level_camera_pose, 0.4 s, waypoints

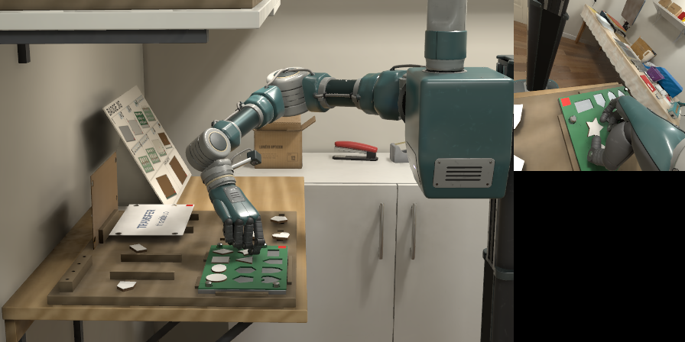R -29 542 1614, 0 100 0, 57 0 -82, 16, tips 18 25 107, 17 68 108, 6 44 68, -10 41 60, -22 41 54. Base. Camera 571, 0 23 97, 100 1 0
R493636654500600500557500418016t500500500i500500500m500500500r500500500l500500500 B500500500

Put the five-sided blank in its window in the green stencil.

R500629677500600500553500415015t500500501m500500506r500500503l501498504
